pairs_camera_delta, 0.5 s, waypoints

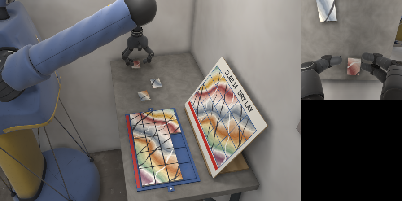R -69 -207 1615, 1 75 66, -99 9 -10, 49, tips 0 -36 158, 15 35 160, -15 35 160. Base. Camera 1810, -1 -75 -66

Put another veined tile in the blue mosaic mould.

position x=-20 y=-26 z=+48 rotation rx=+0.4 ry=+0.2 rz=+0.1 thumb thumb_x=+0 thumb_y=+0 thumb_z=+0 index index_x=+0 index_y=+0 index_z=+0 middle middle_x=+0 middle_y=+0 middle_z=+0 | base forward=+0 left=+0 turn_left=+0.0
